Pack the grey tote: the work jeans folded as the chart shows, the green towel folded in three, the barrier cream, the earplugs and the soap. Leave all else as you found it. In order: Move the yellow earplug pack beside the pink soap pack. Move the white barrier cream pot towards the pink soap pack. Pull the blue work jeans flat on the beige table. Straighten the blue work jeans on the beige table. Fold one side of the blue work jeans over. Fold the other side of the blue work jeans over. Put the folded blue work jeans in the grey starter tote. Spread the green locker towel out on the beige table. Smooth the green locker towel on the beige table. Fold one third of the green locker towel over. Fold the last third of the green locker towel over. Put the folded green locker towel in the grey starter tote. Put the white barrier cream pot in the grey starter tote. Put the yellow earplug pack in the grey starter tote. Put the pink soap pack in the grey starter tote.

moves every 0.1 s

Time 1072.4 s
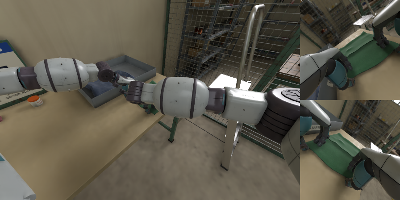C542 R501629370503600505557494582031t521532653i529583655m506584655e587557296 L466627403504600504427506431031t521468653i529417655m506416654e356552316 E529541

R500503500 L500503500
R500503500 L500503500
R500503500 L500503500
L500504500
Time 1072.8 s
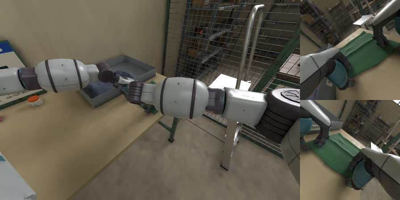C541 R501629370503600505557494582031t521532653i529583655m506584655e587557297 L466628403504600504427506431031t521468653i529417655m506416654e356552316 E529541

L500504500
hold
hold
L500504501
Li501499499
hold
Li501499500
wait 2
R501503501i500498500 Lt500499500i499501500m500501500
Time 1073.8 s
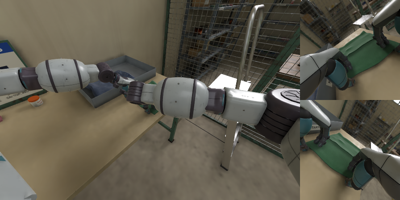C541 R501629370503600505557494582030t521533653i529583655m506584655e587557297 L466628403504600504428506431031t521468653i531416654m506416654e356552316 E529541

R501503502t500504499i500495499m500498499 L501503501t500497500
R502502502t501511498i500491498m500496499 L502503502t501490498i499506499m500503499
R502502503t502520495i500487496m500493498 L502503503t502481495i500512497m500506498
R502502503t502520494i500487496m500493498 L502503503t502479494i500513496m500507498
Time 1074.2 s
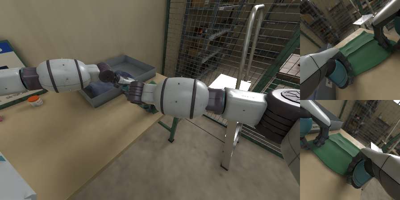C542 R502629371503600505557494582009t523546650i529572652m506578653e587557296 L467629404504600504428506431012t523455650i530425653m506421653e356552317 E529541

R501501502t502525491i500484494m501490497 Lt502476492i500516495m500509498
R501501502i500487496 L502501501t502482493i500512496m500508498
R501501502m500493498 L502502501t501485494i500512496m500506498
R501502502t502513495i499488496m500495499 L502502502t501485494i499514495m500505499
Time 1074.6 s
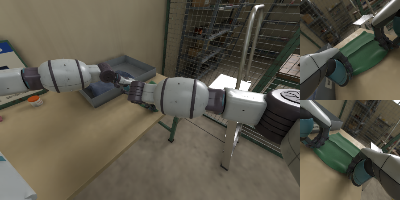C541 R502630371503600505557494582000t522556647i530568652m506569650e587557296 L468629404504600504427506431000t523445648i530428652m506429651e357553317 E529541

R502502502t502511496i499488496 L502502502
R502502503t503512495m500497500 L502503502t501485494i499516495m500505499
R502502503t503511496 L502503503
Rt503513495i500486495m500497500 Lt502483493i500517494m500505499
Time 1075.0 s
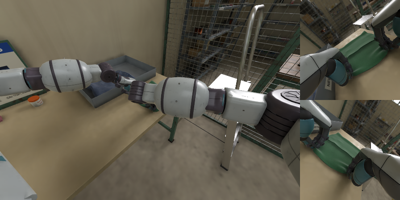C541 R503630372503600505557494582000t521555648i529567652m506566651e588558297 L469629405504600504427506431000t523445648i529429653m506432651e358553318 E529541

R501503502 L501503503t502482493i500517494m501505499
R501503502t504518493i500484494m500496499 Lt502481492i500518493m501505499
Rt504519492i499483493 Lt502480491m500506498
Rt504520492m500496499 Lt502479491i500519493
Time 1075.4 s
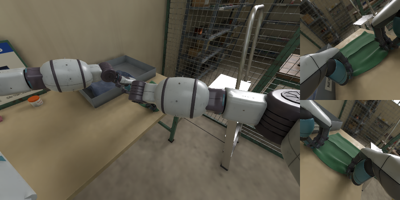C541 R503630373503600505557494582000t521556649i530566653m506564651e588558297 L469629406504600504427506431000t523445649i530430653m506433652e358553319 E529541

R500503501t504520491i498482492m500496499 Lm500506498
Rt504521491 Li499519492m501506497
Ri499481492m500496499 Lt502481491i498517492m501506497
Ri500480492
